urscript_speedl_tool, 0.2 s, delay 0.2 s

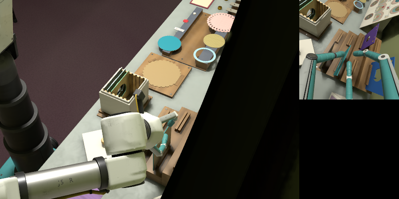R 50 796 593, 32 74 59, 88 0 -48, 25, tips 0 -19 199, 16 9 199, -16 9 200. Base. Camera 978, 1 75 66, 100 -1 0

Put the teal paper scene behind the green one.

speedl(in_tool([-0.045, -0.005, 0.051, 0.00, 0.00, 0.00]), a=5)
rq_move(225)
set_thumb([0.000, -0.005, 0.007])
set_index([0.011, 0.008, 0.008])
set_middle([-0.013, 0.012, 0.008])
set_base([0.000, 0.000, 0.00])
